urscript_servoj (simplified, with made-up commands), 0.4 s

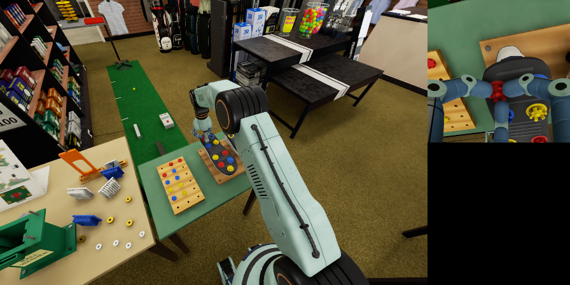R joints -4 51 64 -1 62 125, 610 37 133, -7 -1 -100, -51 -86 4, 18, tips 0 -17 132, 14 6 132, -14 12 133. Torso joints 285. Base. Camera 45 183 773, 62 -22 -76, -34 -94 0
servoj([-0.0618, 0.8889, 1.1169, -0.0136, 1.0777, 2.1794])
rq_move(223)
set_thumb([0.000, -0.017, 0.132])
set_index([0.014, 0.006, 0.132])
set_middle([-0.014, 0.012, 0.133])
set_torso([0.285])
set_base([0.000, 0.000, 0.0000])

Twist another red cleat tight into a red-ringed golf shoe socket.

servoj([-0.0909, 0.7634, 1.2863, -0.0115, 0.9703, 1.9308])
rq_move(202)
set_thumb([0.000, -0.023, 0.132])
set_index([0.021, 0.009, 0.132])
set_middle([-0.019, 0.015, 0.133])
set_base([0.000, 0.000, 0.0001])
